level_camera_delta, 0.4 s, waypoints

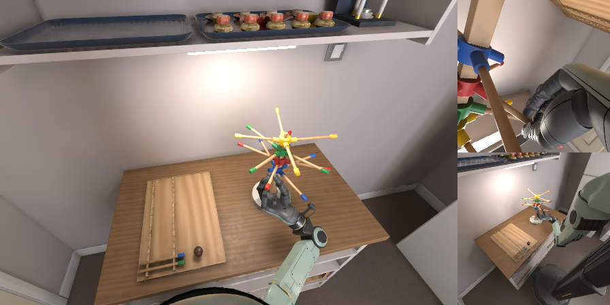R 150 546 449, -23 -92 32, -88 34 34, 5, tips 19 42 149, 30 66 150, 8 66 150, -14 51 67. Base. Head -11 43. Camera 821, 0 68 73, 100 0 0

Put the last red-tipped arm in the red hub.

R506504512499499500495t501511497i499495498m500495498r500500500 B500500500
